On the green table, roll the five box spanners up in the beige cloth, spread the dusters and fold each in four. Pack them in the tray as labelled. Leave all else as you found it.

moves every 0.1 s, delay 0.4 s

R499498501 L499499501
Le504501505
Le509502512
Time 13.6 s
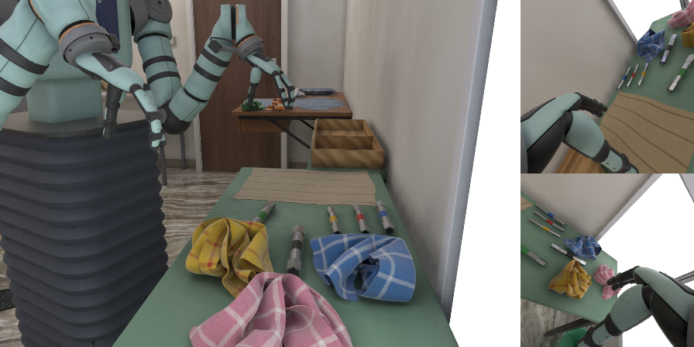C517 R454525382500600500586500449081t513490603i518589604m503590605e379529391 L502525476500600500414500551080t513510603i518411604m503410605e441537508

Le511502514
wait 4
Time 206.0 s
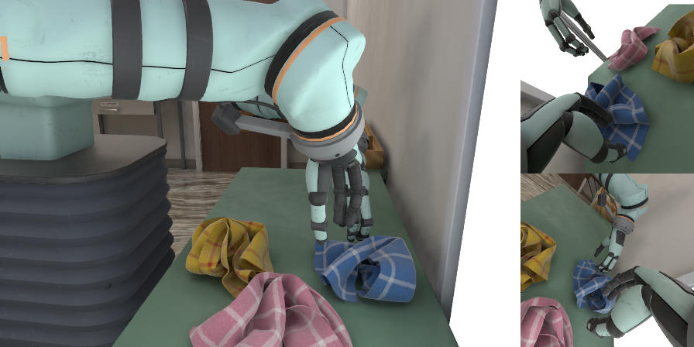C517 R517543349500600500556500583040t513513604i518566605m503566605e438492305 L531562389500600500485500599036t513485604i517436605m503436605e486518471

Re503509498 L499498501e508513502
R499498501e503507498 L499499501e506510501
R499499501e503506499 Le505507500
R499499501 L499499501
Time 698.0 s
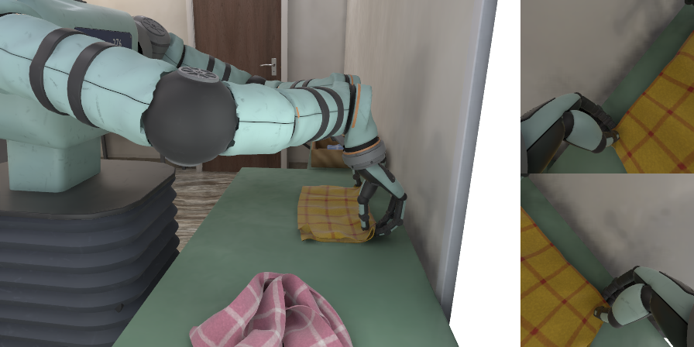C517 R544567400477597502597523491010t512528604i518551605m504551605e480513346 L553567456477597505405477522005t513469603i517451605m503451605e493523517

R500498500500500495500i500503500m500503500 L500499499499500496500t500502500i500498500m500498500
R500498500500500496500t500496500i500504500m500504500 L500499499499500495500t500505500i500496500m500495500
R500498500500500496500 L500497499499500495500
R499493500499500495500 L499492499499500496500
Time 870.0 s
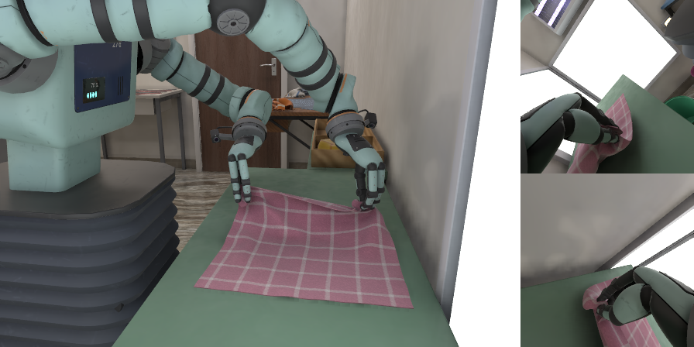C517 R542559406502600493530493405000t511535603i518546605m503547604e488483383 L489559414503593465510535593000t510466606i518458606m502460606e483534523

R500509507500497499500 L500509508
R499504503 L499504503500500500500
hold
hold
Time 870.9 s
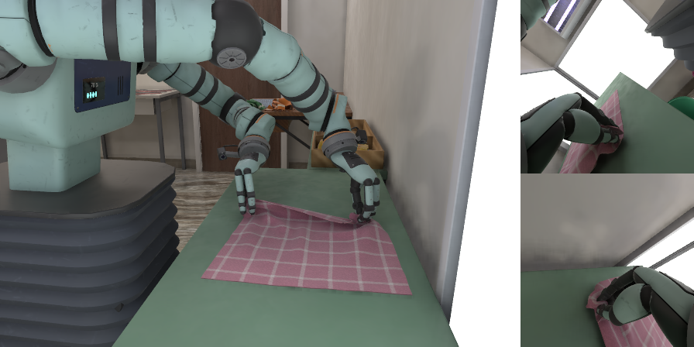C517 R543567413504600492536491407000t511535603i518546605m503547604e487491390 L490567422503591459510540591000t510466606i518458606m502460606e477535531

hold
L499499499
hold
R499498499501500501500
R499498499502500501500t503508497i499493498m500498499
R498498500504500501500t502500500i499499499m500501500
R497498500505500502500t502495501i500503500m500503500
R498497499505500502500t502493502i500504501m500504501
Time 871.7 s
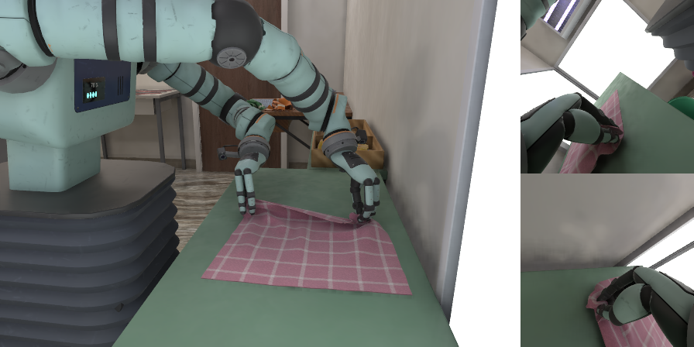C517 R543567413503600492536491407000t511535603i518546605m503547604e487491390 L490567421503591459510540591000t510466606i518458606m502460606e477535531

R498497500505500502500t501492502i500506501m500504501
R497498500505501502500t500495501m500503501
R497498500505501502500t500495500i500504500m500504500
R498497501505500502500t500499500i500501500m500501500
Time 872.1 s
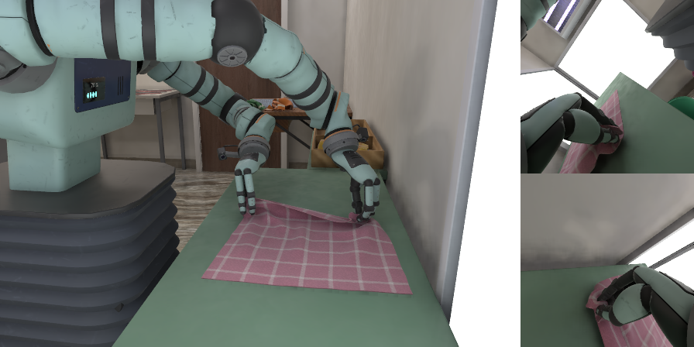C517 R542567413501600498536498407003t512532604i518548605m503548604e487490387 L490567421503591459510540591000t510466606i518458606m502460606e477535531

R498497501504500502500t500496500i500504500m500505500
R498497501504500501500t500499500i500501500m500502500
R498497501505500501500t500494500i500506500m500506500
R498497501505500502500t500499500i500501500m500501500
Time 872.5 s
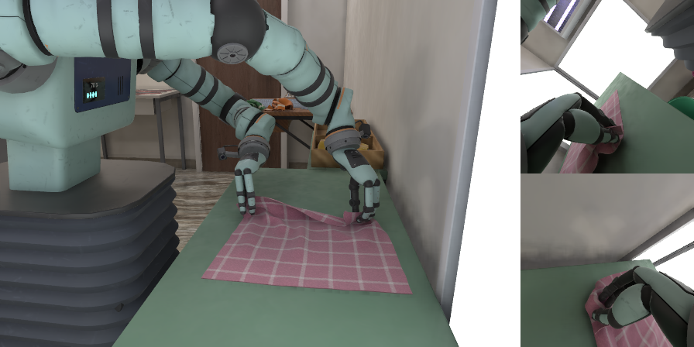C517 R542566414498600505535506407015t513525605i518553606m503553605e488489384 L490567421503591459510540591000t510466606i518458606m502460606e477535531

R498497501504500502500t500494500i500506500m500506500
R498497501504500501500t500495500i500505500
hold
R499498500
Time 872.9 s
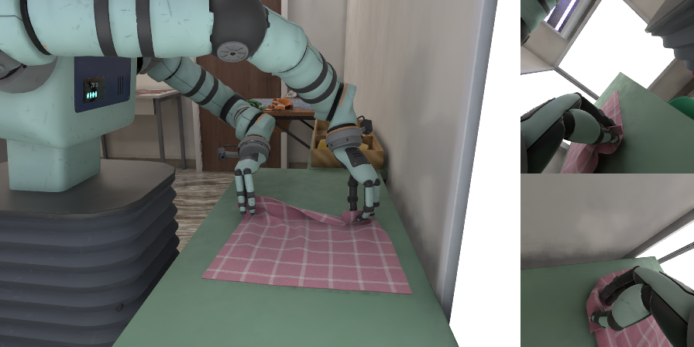C517 R541566415495599513535514407024t513521605i518558606m503558605e488488382 L490567421503591459510540591000t510466606i518458606m502460606e477535531

hold
hold
hold
hold
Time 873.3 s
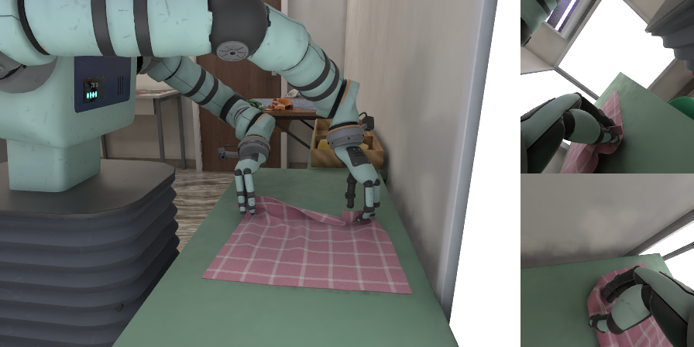C517 R541565416494598516535518408033t512517605i518562606m503562605e488488381 L490567421503591459510540591000t510466606i518458606m502460606e477535531

R498498498
hold
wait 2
R499499502501496501500
R499499504502493501500
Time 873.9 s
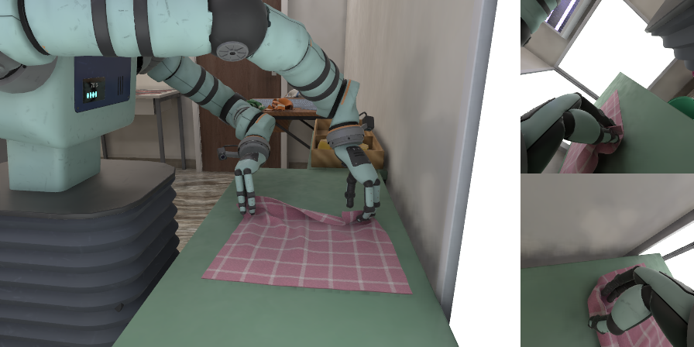C517 R541565416494598516535518408033t512517605i518563606m503562605e488488380 L490567421503591459510540591000t510466606i518458606m502460606e477535531

R499498505503493501500
R500498505503493501500
R500499505503492501500
R500499505503492501500
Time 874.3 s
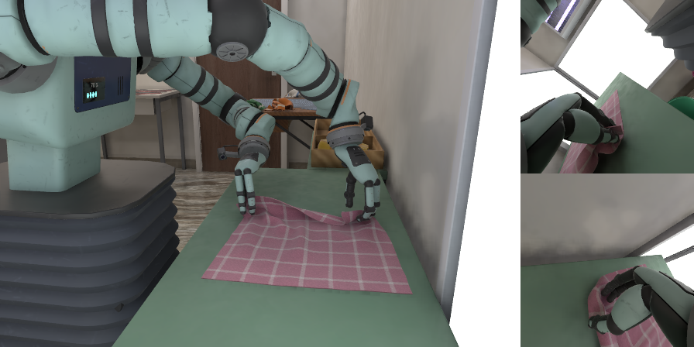C517 R541566417492598517540519410033t512517605i518563606m503562605e488488380 L490567421503591459510540591000t510466606i518458606m502460606e477535531

R502499505502492501500
R504499505501491500500
R505499505500491500500
R505500506500491500500
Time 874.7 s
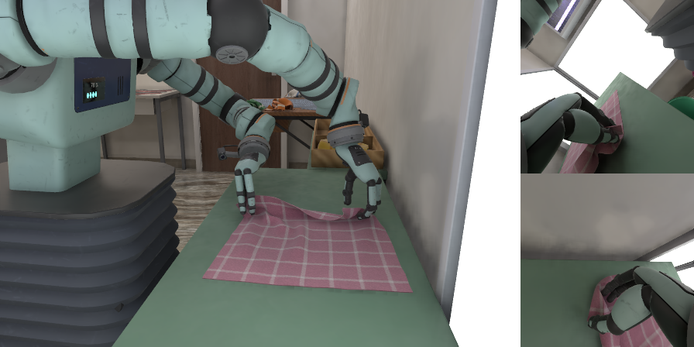C517 R541566420488597520549524416033t512517605i518563606m503562605e488489379 L490567421503591459510540591000t510466606i518458606m502460606e477535531

R505499506500491499500
R504499505500492499500
R502499502500495500500
hold
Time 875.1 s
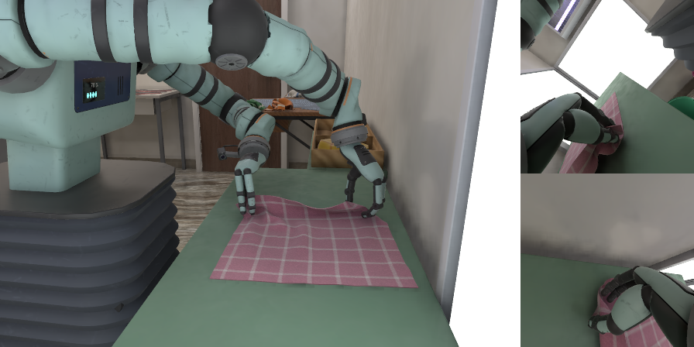C517 R544566422484597519560524424033t512517605i518563606m503562605e488491380 L490567421503591459510540591000t510466606i518458606m502460606e477535531

hold
hold
hold
hold
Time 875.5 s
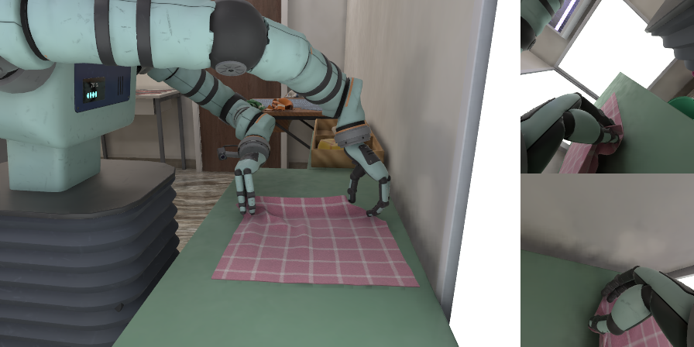C517 R546566424483597517566524429033t512517605i518563606m503562605e488492382 L490567421503591459510540591000t510466606i518458606m502460606e477535531

R498491499499497498500
R497484498498494497500
R496482498498494496500
R497483497498493496500
R496488498498489498500
R495492499499485499500
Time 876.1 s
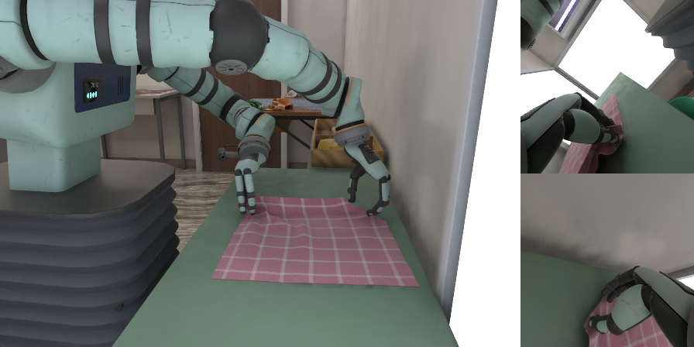C517 R545564424484598516569522431033t512517605i518563606m503562605e488489380 L490567421503591459510540591000t510466606i518458606m502460606e477535531

R495495499500483499500
R495496499500482499500
R495495499500482500500
R494494499500483500500
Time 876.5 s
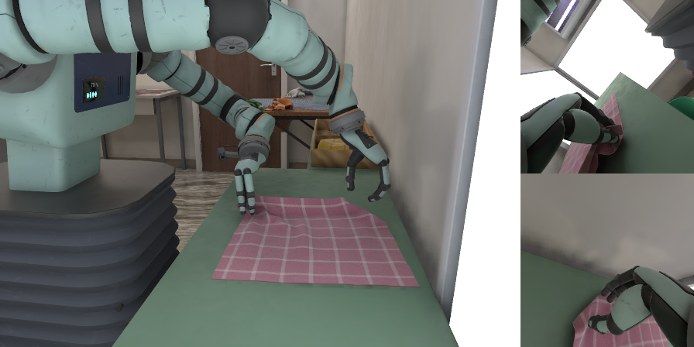C517 R544558423487599510581517444033t512517605i518563606m503562605e488485375 L490567421503591459510540591000t510466606i518458606m502460606e477535531

R494495500500483499500
R495496500500482499500
R495495499500482499500
R494495499500483499500
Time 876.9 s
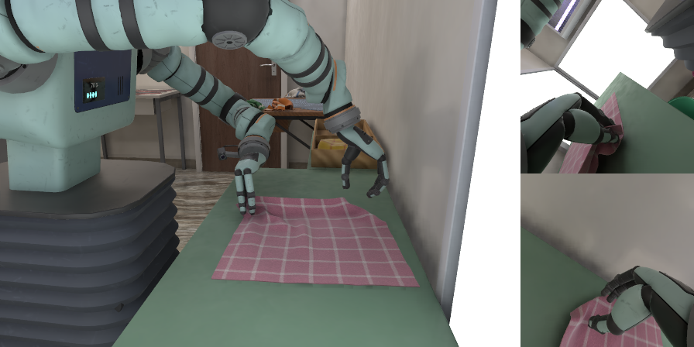C517 R542557423485599506592516465033t512517605i518563606m503562605e488484368 L490567421503591459510540591000t510466606i518458606m502460606e477535531

R494495499500483500500
R495496499500484500500
R497497499500490500500
hold
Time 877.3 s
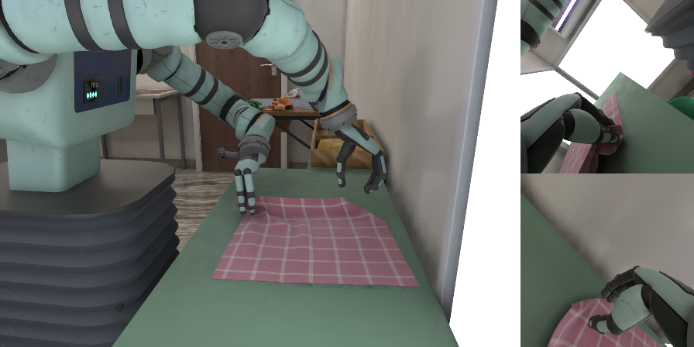C517 R541555423486599502599514492033t512517605i518563606m503562605e487484361 L490567421503591459510540591000t510466606i518458606m502460606e477535531

hold
hold
hold
R497499502500494501500t500499500m500501500e500500501
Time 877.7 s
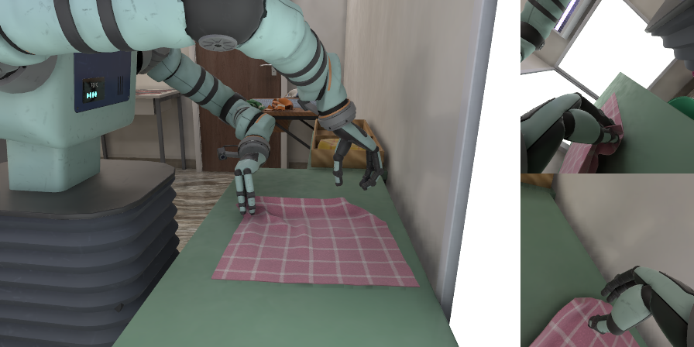C517 R539554423486599499599514510033t512517605i518563606m503562605e487485358 L490567421503591459510540591000t510466606i518458606m502460606e477535531

R497499503499487502500
R497499503498485503500i500501500
R497500503498485504500t500499500
R497500504499485503500
R497499503499485503500m500501500
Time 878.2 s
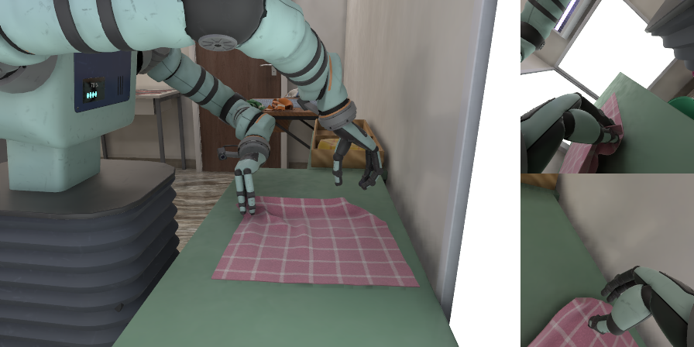C517 R539555423485599497597515517034t512516605i518563606m503563605e487485358 L490567421503591459510540591000t510466606i518458606m502460606e477535531

R496499503498485503500
R497499503498486503500t500499500i500501500
R497500503499485504500
R496500503499485504500m500501500
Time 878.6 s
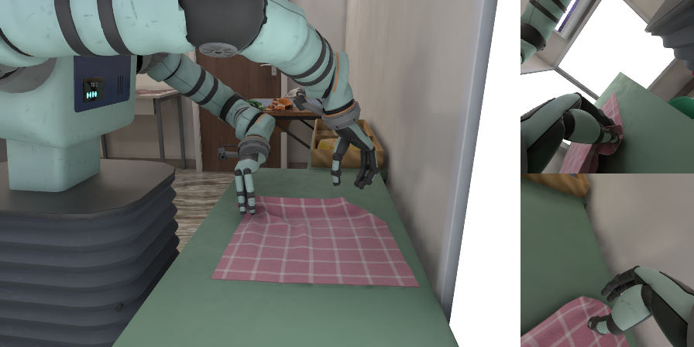C517 R538555425481598491590521538035t512516605i518563606m503563605e487487359 L490567421503591459510540591000t510466606i518458606m502460606e477535531

R496499503498485503500
R496499503498485503500
R496502504498485502500
R496503503498484501500
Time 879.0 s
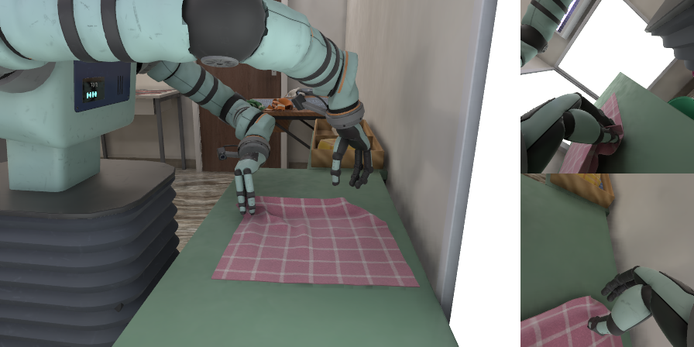C517 R537555426479596484577527557037t512515605i518564606m503564605e487490360 L490567421503591459510540591000t510466606i518458606m502460606e477535531

R495503502497483501500
R495503503497484502500
R495503503497484502500
R495504502497483501500
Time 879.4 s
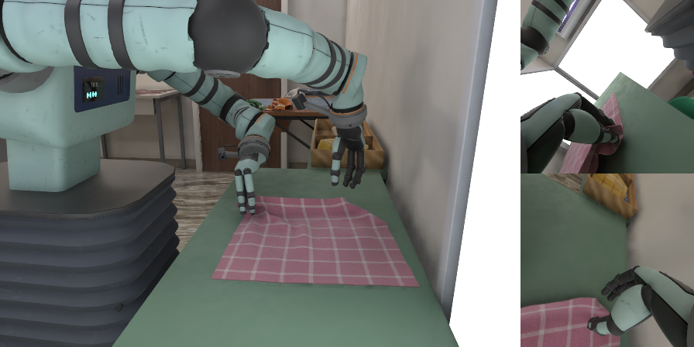C517 R536556428480595475561532573038t512515605i518564606m503565605e488494364 L490567421503591459510540591000t510466606i518458606m502460606e477535531

R495504502497483501500
R495503503497485501500
R496505501498491501500
R498507499
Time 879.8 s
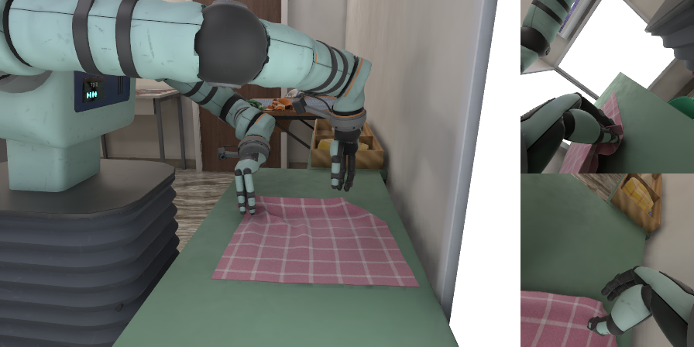C517 R534558429485593466539537584038t512515605i518564606m503565605e488497368 L490567421503591459510540591000t510466606i518458606m502460606e477535531

R498507498
R498507498
R499507498
R499507499
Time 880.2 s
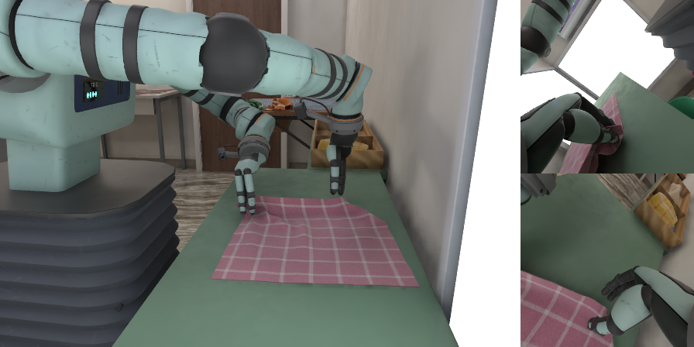C517 R533561430490591461522541589038t512515605i518564606m503565605e488499371 L490567421503591459510540591000t510466606i518458606m502460606e477535531

R499504499
hold
hold
R498498499t501502500i500497500m500497500
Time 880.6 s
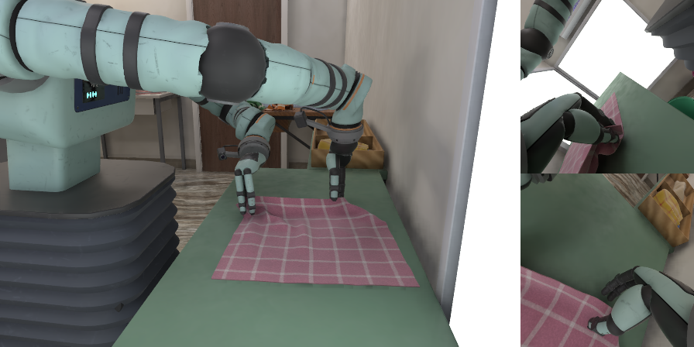C517 R533565429490591461522541589038t512515605i518564606m503565605e487502371 L490567421503591459510540591000t510466606i518458606m502460606e477535531

R498499498t501505499m500498499
R498500497t500503500i500497500m500498500
Rt500505500i500494500m500495500
R498499498t500504500
R498499498t500505500i500494500m500495500
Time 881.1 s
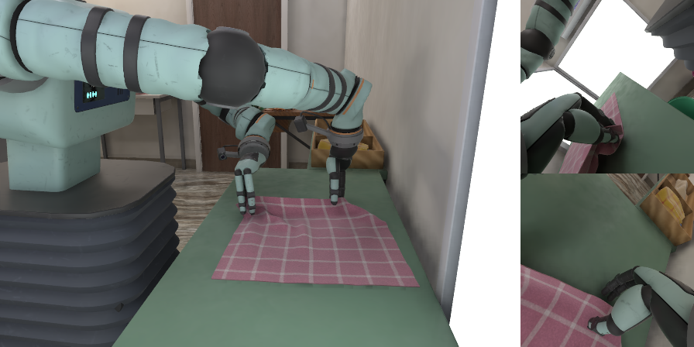C517 R533566429490591461523540589035t513516605i518563606m503563605e487502371 L490567421503591459510540591000t510466606i518458606m502460606e477535531

R498499498t500505500m500495500
R498499498500499499500t500502500m500499500
Rt500507498i500494498m500498499
R499498498500500500500t500502500i500498500m500499500
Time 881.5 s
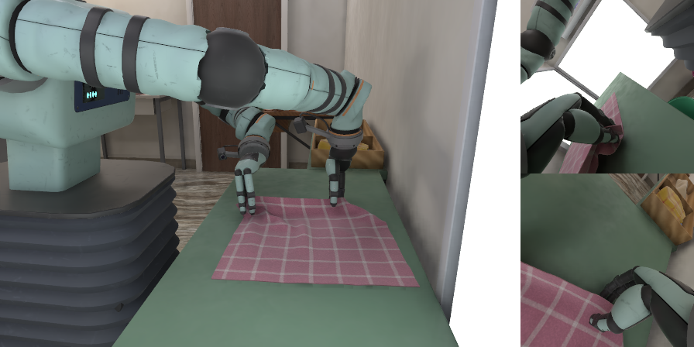C517 R533567428490591461523540589023t513522605i518556606m503558605e487502370 L490567421503591459510540591000t510466606i518458606m502460606e477535531

Rt500501500i500499500m500497500
R499499499m501500500
Rt500506498i500495498m500498499
Rt500501500i500499500m500499500
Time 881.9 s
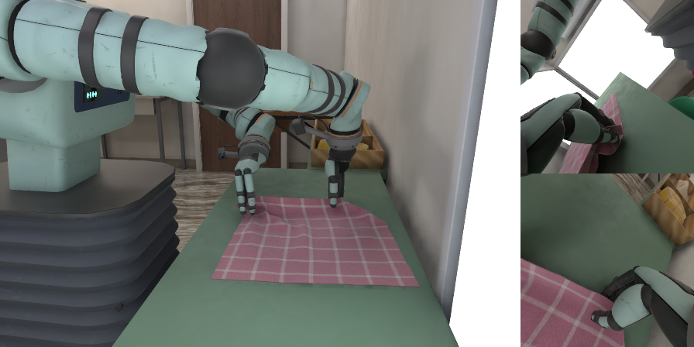C517 R533567428491591461522540589014t513527604i518551605m503555605e487502370 L490567421503591459510540591000t510466606i518458606m502460606e477535531

Rt500505499i500497499m500498500
R498499499t500498501i500501501m500499501
Rm500501500
Rt500504499i500497500m500498500
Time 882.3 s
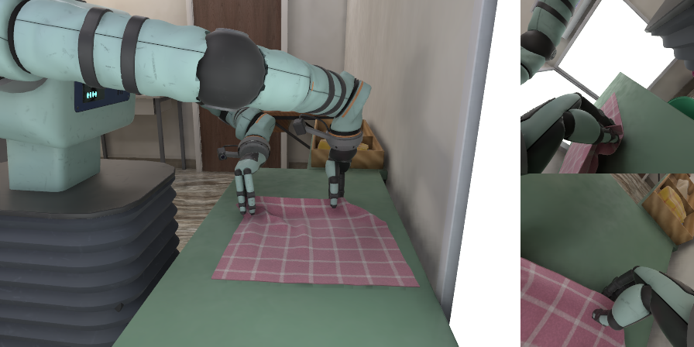C517 R533567428491591461522540589010t513529603i518549604m503554604e487502370 L490567421503591459510540591000t510466606i518458606m502460606e477535531

Rt500500501i500499500
Rt500503500i500498500m500499500
Rt501507498i499495498m500498499
R499499498t500499500i500501500m500499500
Rt500503499i500499500m500499500
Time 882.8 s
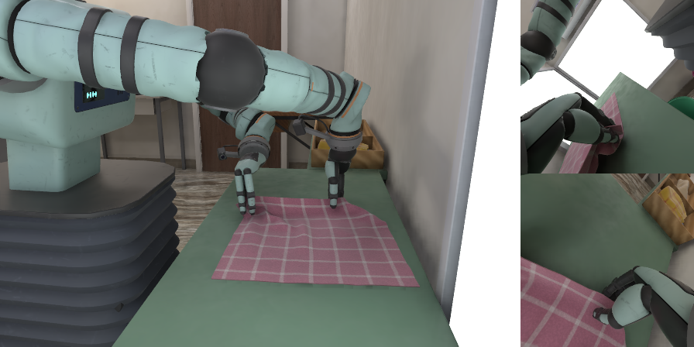C517 R533567428491591461522540589007t513530604i518548605m503552605e487503369 L490567421503591459510540591000t510466606i518458606m502460606e477535531

R499499499t501508497i500496498m500498499
R499499499t501514495i499491497m500496499
Rt499497502i500500501m500499501
Rt500495502i500503501m500497501
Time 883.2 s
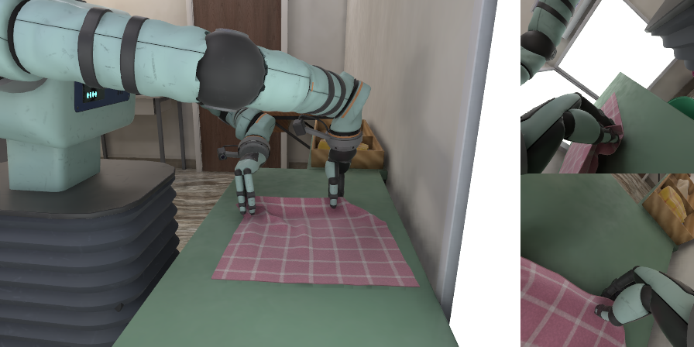C517 R533567427491591461522540589004t513532604i517547604m503550605e487503369 L490567421503591459510540591000t510466606i518458606m502460606e477535531

Rt500495501m500496500
Rm500495500
Rm500495500
Rm500495500
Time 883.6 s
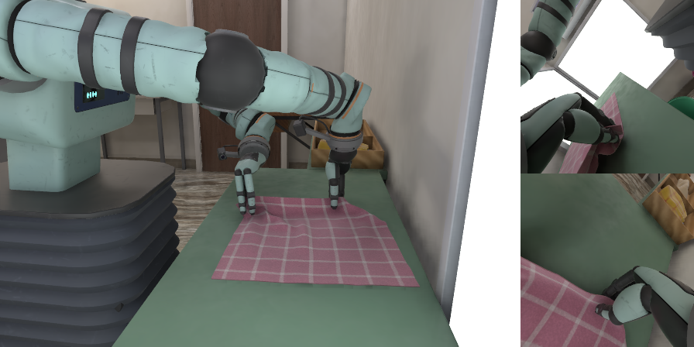C517 R533568427491591461522540589002t513533604i517547605m503548605e487503369 L490567421503591459510540591000t510466606i518458606m502460606e477535531

Rm500495500
Rt500504499i500497499m500499499
Rt501511497i500493498m500499498
Rt502516494i500490496m500497497
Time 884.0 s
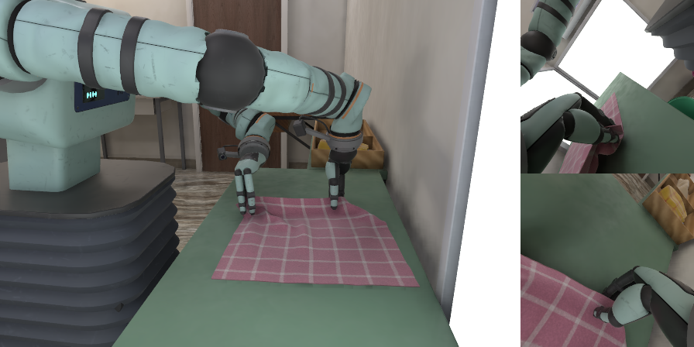C517 R533568427491591461522540589003t513530604i517549605m503542605e487503369 L490567421503591459510540591000t510466606i518458606m502460606e477535531

Rt501515495i500492497
Rt501513495
hold
Ri499493497m501495498
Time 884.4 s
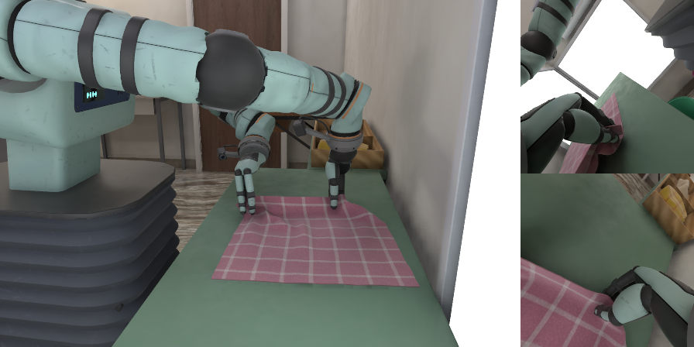C517 R533568427491591461522540589000t513534603i518545604m503541604e487503369 L490567421503591459510540591000t510466606i518458606m502460606e477535531

R498495500499500500500 L498495502499500500500
R498491500 L498492505499500501500
R499488501498500500500i499492497e502491505 L499491507499500501500
R499488500498500501500e502490507 L499491507499500501500
R499488500498500501500e502493507 L499491507499501502500
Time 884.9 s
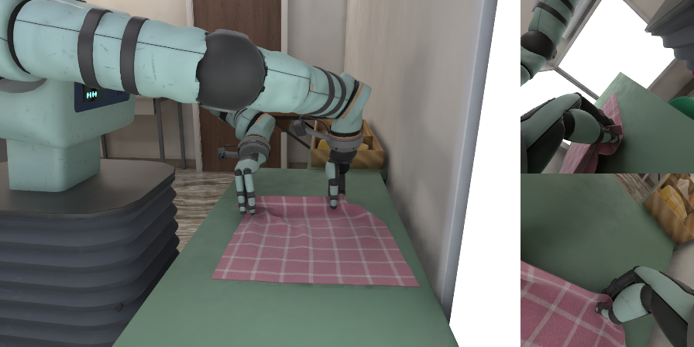C517 R532567427490591460522541588000t514535603i518545604m503540605e487502370 L490566422503591459510541591000t510466606i518458606m502460606e476534531

R499488501498500501500t501513495 L498490507
R499488501498500501500m501495498 L498491507499500501500
R499487501498500500500 L499491507498500501500
R499487501497500500500 L499490507499501501500
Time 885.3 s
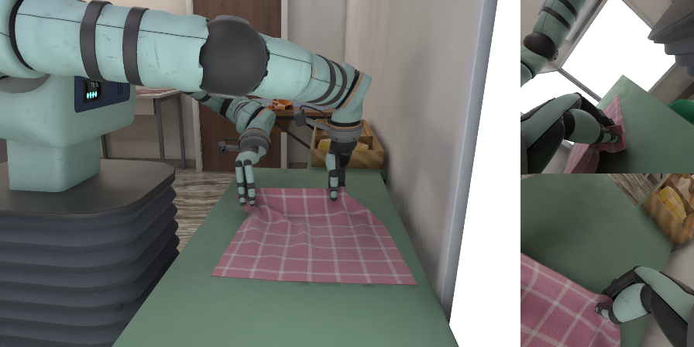C517 R533562428489590457522544587000t514535603i518545604m503540605e488498371 L490563426500590457510543590000t510466606i518458606m502460606e476531535

R499487501i499492497 L499489506499501501500
R499487501498500501500 L499489506499500501500
R499486501498500501500 L499488506499500502500
R499485502498500500500t501514494m501494497 L499488506
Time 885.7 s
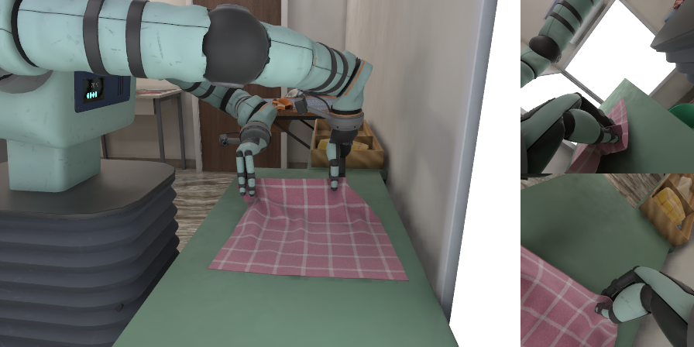C517 R533557429489588454521548585000t514535604i518545604m503540605e488495373 L490559429499590456510544589000t510466606i518458606m502460606e475527538

R499486502498500500500 L499489506499501501500
R498486501498500501500 L499488506499501501500
R498487501497500501500 L499489506499501501500
R499491501 L499492504
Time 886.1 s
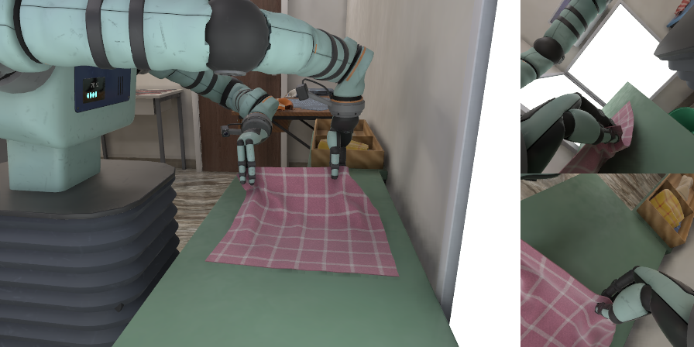C517 R533551430488586451521550584000t514535604i517544604m503540605e488492376 L490554432497589454509546588000t510466606i518458606m502460606e475524541

R499495500
hold
hold
hold
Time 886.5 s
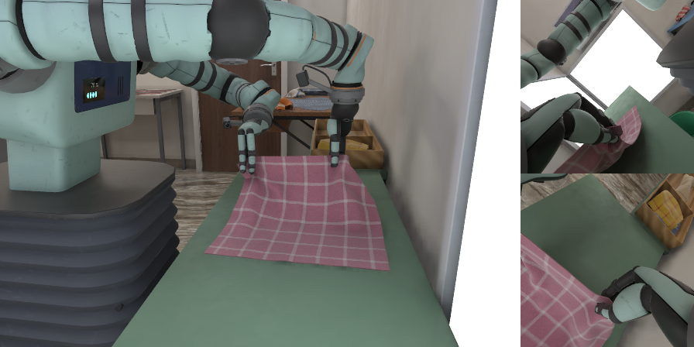C517 R533547430487585449520553582000t514535604i517544604m504540605e488489379 L490551435495588453509547588000t510466606i518458606m502460606e474521544

hold
R499499498501499499500
R500499498501499498500t500510496i500494498m500496498
R500499498501499498500t500507497i500496498m500497498
R500499498501498499500t500505498i500497499m500497499
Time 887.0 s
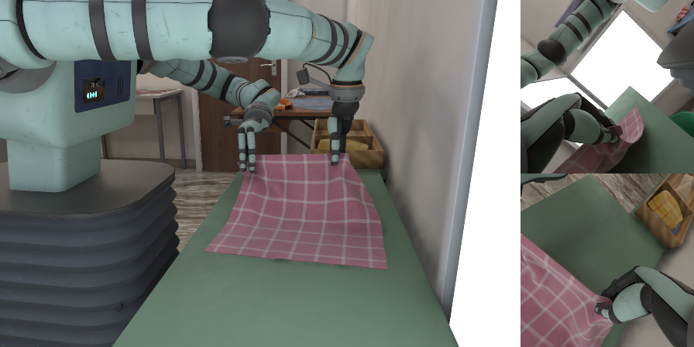C517 R533547430487585449520553582000t514535604i517544604m504540605e488489379 L490551435495588453509547588000t510466606i518458606m502460606e474521544

R502498498501498499500t500504499i499498499m500498499
R503498498501498498500t499503499i499499500
R503499497501498497500t499503499
R504499497t499502500i500499500
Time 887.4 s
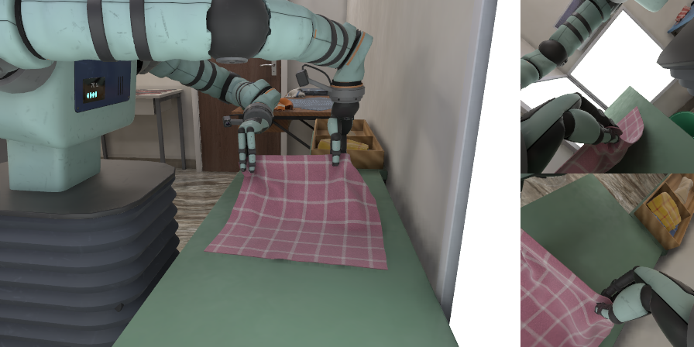C517 R534547430490586450520551584000t514535604i518545604m503540605e488489377 L490551435495588453509547588000t510466606i518458606m502460606e474521544

R504498497501499498500m501499500
R504498497501498498500
R504499497501498498500
R504499498501498498500m500497499
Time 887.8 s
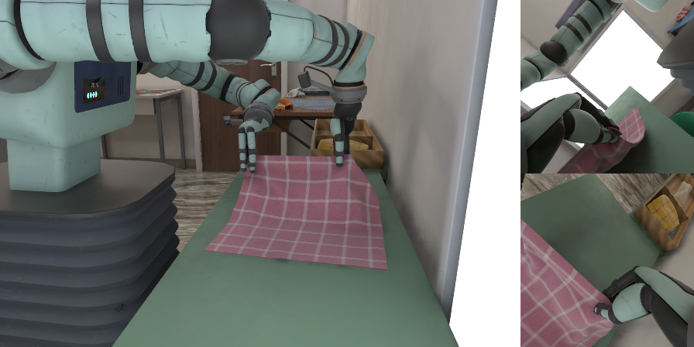C517 R536547429494587451519550585000t515533605i517546605m503540605e489490376 L491551435495588453509547588000t510466606i518458605m502459606e474521544

R504499497500498498500
R504499497500499498500
R504499497501499498500
R504499498501498498500
